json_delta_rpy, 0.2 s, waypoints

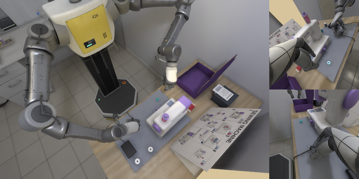R 554 -91 45, -49 23 -84, 60 79 -13, 0, tips 18 40 122, 19 61 123, 7 48 68, -11 47 60. L 548 199 167, -7 -12 -99, -84 55 -1, 13, tips 15 -30 134, 16 -71 135, 7 -46 80, -10 -43 71. Base. Camera 805 -187 901, -44 26 -86, 62 78 -8

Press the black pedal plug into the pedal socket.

{"right": {"position": {"x": 0.9, "y": 6.4, "z": 1.7}, "rotation": {"roll": -0.5, "pitch": 1.4, "yaw": -9.5}, "thumb": {"thumb_x": 4.0, "thumb_y": 34.0, "thumb_z": -21.0}, "index": {"index_x": 7.4, "index_y": -30.9, "index_z": -23.7}, "middle": {"middle_x": 0.0, "middle_y": -0.6, "middle_z": 0.5}, "ring": {"ring_x": 0.0, "ring_y": -0.6, "ring_z": 0.3}}, "left": {"position": {"x": 0.0, "y": 0.4, "z": 0.2}, "rotation": {"roll": 0.1, "pitch": -0.2, "yaw": -0.1}, "grip": 0.13, "thumb": {"thumb_x": -0.4, "thumb_y": -0.3, "thumb_z": -0.1}, "index": {"index_x": 0.0, "index_y": 0.2, "index_z": -0.1}, "middle": {"middle_x": -0.4, "middle_y": -0.3, "middle_z": -0.7}, "ring": {"ring_x": 0.0, "ring_y": 0.0, "ring_z": 0.1}}}
